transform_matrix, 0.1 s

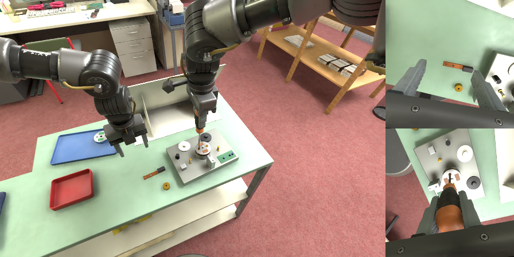R 528 -6 230, 0 0 -100, 93 36 0, 29. L 482 212 133, 0 0 -100, 49 -87 0, 72. Base. Camera 128 3 650, 66 2 -76, 3 -100 0
right matrix: -0.359 0.933 0.000 0.528 0.933 0.359 -0.005 -0.006 -0.005 -0.002 -1.000 0.230; gripper: 0.029
left matrix: 0.872 0.489 -0.002 0.482 0.489 -0.872 -0.004 0.212 -0.004 0.002 -1.000 0.133; gripper: 0.072
base: 0.000 0.000 0.000

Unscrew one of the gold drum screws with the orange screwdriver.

right matrix: -0.647 0.763 0.002 0.527 0.763 0.647 -0.001 -0.006 -0.002 0.001 -1.000 0.231; gripper: 0.000
left matrix: 0.872 0.489 -0.003 0.483 0.489 -0.872 -0.004 0.213 -0.005 0.002 -1.000 0.132
